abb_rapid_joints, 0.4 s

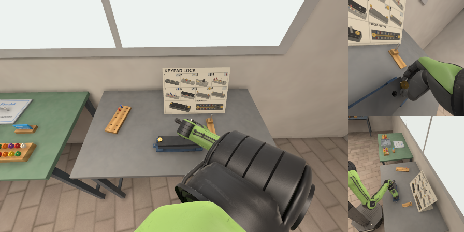R joints -16 35 107 -103 113, 287 -440 76, 0 0 -100, -28 -96 0, 17, tips 14 30 124, 24 63 125, 6 62 125, -10 43 56. Torso joints 888. Base. Head -46 52. Camera 103 -54 787, 43 -45 -78, -72 -70 0
MoveAbsJ [-16.4,35.5,106.9,-103.0,112.8], vmax, fine, tool0;
g_MoveTo 16.9;
Set_thumb [14.4,30.3,123.8];
Set_index [24.3,62.6,125.1];
Set_middle [6.4,61.7,124.6];
Set_ring [-9.9,42.8,56.1];
Set_torso [888.2];
Set_base [0.0,0.0,0.0];
Set_head [-45.8,51.6];

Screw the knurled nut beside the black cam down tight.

MoveAbsJ [-10.9,33.1,102.2,-111.5,123.8], vmax, fine, tool0;
g_MoveTo 24.6;
Set_thumb [14.4,25.6,124.0];
Set_index [23.9,66.9,125.4];
Set_middle [6.5,65.7,125.0];
Set_ring [-9.9,42.7,55.9];
